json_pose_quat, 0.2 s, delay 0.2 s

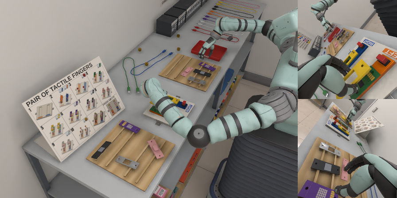R 501 -231 952, 0 1 -100, 50 87 1, 42, tips 12 12 104, 17 67 105, 4 67 105. L 553 240 926, 4 -1 -100, -1 100 -1, 30, tips 13 -18 104, 18 -60 105, 3 -61 105. Base. Camera 137 1113 1847, 36 -64 -68, -87 -49 1
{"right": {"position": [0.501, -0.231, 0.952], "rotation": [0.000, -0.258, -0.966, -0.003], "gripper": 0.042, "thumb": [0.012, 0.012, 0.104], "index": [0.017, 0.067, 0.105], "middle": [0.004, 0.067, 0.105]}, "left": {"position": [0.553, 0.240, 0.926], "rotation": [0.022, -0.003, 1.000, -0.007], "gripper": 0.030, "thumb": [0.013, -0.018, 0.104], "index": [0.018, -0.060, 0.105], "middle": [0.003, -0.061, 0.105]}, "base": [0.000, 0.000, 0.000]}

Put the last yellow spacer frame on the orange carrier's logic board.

{"right": {"thumb": [0.013, 0.012, 0.104], "middle": [0.004, 0.066, 0.105]}, "left": {"position": [0.551, 0.241, 0.922], "rotation": [-0.004, 0.010, 1.000, -0.006], "gripper": 0.014, "thumb": [0.014, -0.028, 0.102], "index": [0.017, -0.055, 0.104], "middle": [0.004, -0.057, 0.104]}}
